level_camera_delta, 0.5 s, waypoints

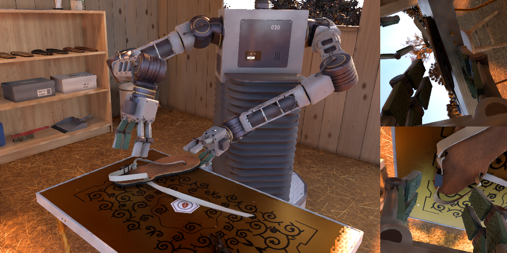R -162 367 861, -23 93 -28, 76 -1 -65, 72. L 20 439 964, -65 19 -74, 16 98 11, 51. Camera 1056, 1 33 94, 100 -2 0

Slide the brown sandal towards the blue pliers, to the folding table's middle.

R582500542500530499540 L520491524499499500501
